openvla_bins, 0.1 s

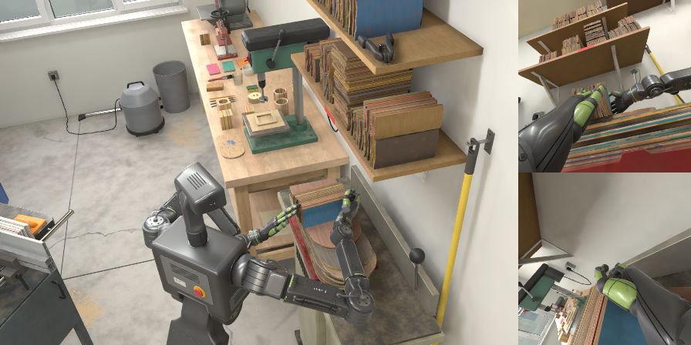R 306 89 1993, -42 -53 74, 91 -20 37, 0, tips 54 85 78, 23 87 105, 5 91 111, -14 93 107, -40 123 85. L 139 237 2004, 97 23 3, -23 91 34, 29, tips 55 -104 75, 26 -141 100, 6 -155 100, -17 -146 96, -40 -122 86. Camera 1467, -9 -79 -60

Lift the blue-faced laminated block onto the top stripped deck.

129 128 127 128 128 128 0 128 128 128 128 128 128 128 128 128 128 128 128 128 128 128 128 128 128 128 128 128 37 128 128 128 128 128 128 128 128 128 128 128 128 128 128 128
